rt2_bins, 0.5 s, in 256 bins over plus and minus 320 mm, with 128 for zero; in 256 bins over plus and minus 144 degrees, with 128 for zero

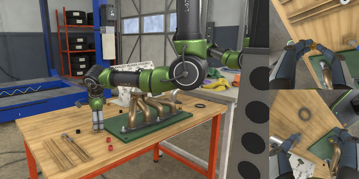R 402 -365 173, 0 0 -100, -77 64 0, 100, tips 0 -59 145, 12 58 147, -12 58 146. L 402 336 82, -9 3 -100, 92 -37 -9, 9, tips 0 13 144, 12 -11 146, -12 -16 146. Base. Camera -311 693 453, 76 -60 -25, -62 -78 -1

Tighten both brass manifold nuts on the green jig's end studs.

0 128 130 128 128 128 128 59 128 130 128 128 126 128 128 127 128 128 127 129 128 128 126 255 128 128 128 128 128 128 128 128 128 128 128 128
